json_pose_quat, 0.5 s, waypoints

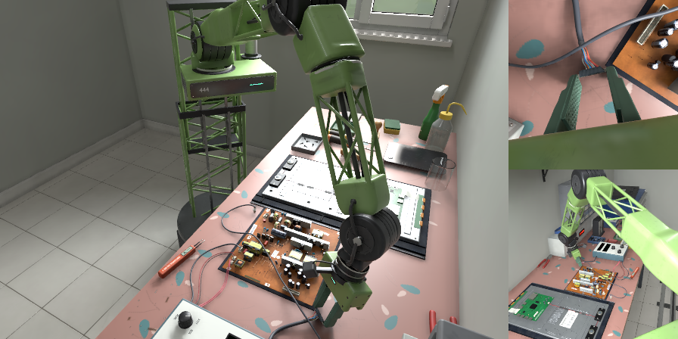R 1008 25 807, 0 -28 -96, -100 -1 1, 37. Base. Camera 1366 -247 1468, -80 25 -55, 30 95 0
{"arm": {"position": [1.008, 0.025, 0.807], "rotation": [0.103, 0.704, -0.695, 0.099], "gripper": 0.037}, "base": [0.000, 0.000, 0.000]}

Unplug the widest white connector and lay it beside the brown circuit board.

{"arm": {"position": [1.008, 0.024, 0.803], "rotation": [0.097, 0.705, -0.695, 0.098], "gripper": 0.047}}
